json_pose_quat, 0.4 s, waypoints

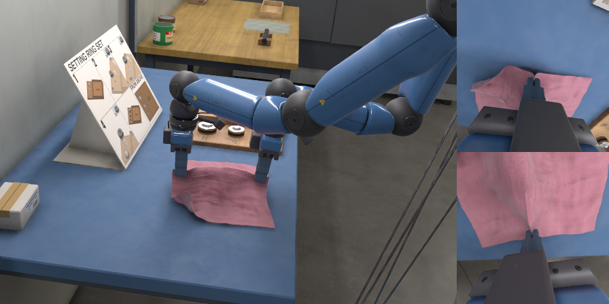R 452 24 53, 9 7 -99, 42 -91 -2, 2. L 635 109 53, 0 0 -100, 42 -91 0, 3. Base. Camera 44 1212 722, 35 -83 -44, -90 -42 8
{"right": {"position": [0.452, 0.024, 0.053], "rotation": [0.022, -0.975, -0.213, -0.053], "gripper": 0.002}, "left": {"position": [0.635, 0.109, 0.053], "rotation": [0.001, 0.977, 0.213, 0.002], "gripper": 0.003}, "base": [0.000, 0.000, 0.000]}

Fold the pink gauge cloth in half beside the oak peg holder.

{"right": {"position": [0.454, 0.017, 0.134], "rotation": [0.038, -0.960, -0.249, -0.123], "gripper": 0.003}, "left": {"position": [0.631, 0.116, 0.135], "rotation": [0.016, 0.967, 0.250, 0.040]}}
